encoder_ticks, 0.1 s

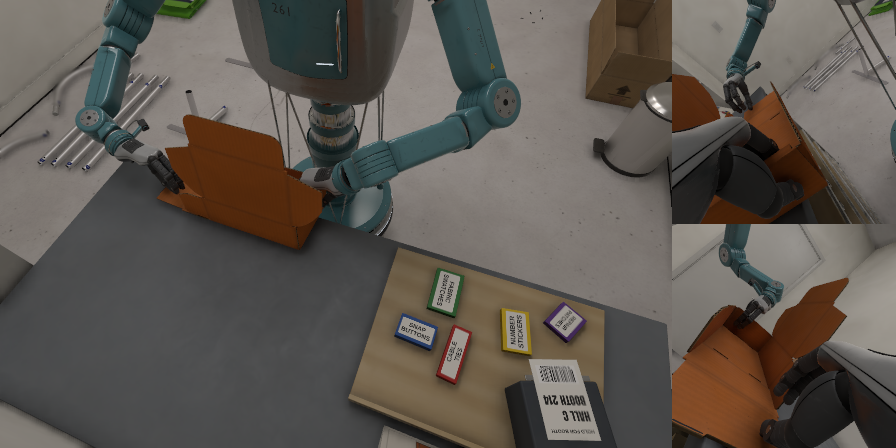R joints 30 47 -40 75 137 -56 -107, 476 -210 797, 22 58 -78, 17 77 62, 29, tips 15 25 124, 21 69 125, 4 69 126. L joints 34 39 -41 103 78 -69 -52, 412 127 801, 0 -9 -100, -3 100 -9, 3, tips 18 -38 123, 21 -55 124, 5 -57 123. Torso joints 287. Base. Camera 855 351 1499, -49 -20 -85, -34 94 -3
2390,2582,1589,2896,3612,1406,830,29,15,25,124,21,69,125,4,69,126,2431,2487,1584,3223,2933,1260,1456,3,18,-38,123,21,-55,124,5,-57,123,287,0,0,2048

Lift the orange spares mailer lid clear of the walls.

2394,2563,1590,2862,3609,1391,813,30,15,25,124,21,69,125,4,70,126,2436,2482,1583,3216,2933,1260,1453,0,23,-73,103,20,-34,113,5,-47,118,287,0,0,2048
